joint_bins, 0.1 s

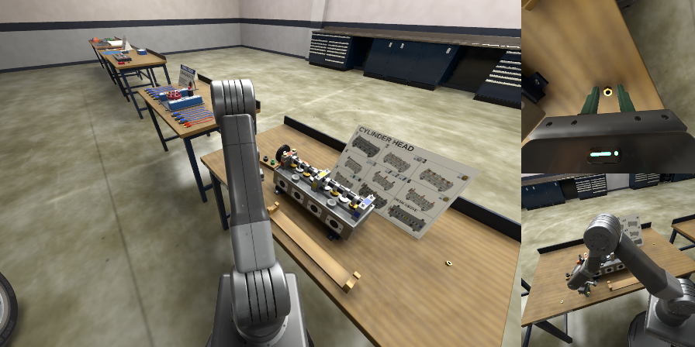R joints -10 52 86 0 42 0, 578 27 13, 0 0 -100, -17 98 0, 32. Torso joints 453. Base. Camera -83 -1 703, 75 -1 -66, -2 -100 0

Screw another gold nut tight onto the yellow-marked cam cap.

128 128 128 128 128 128 1 128 128 128 128
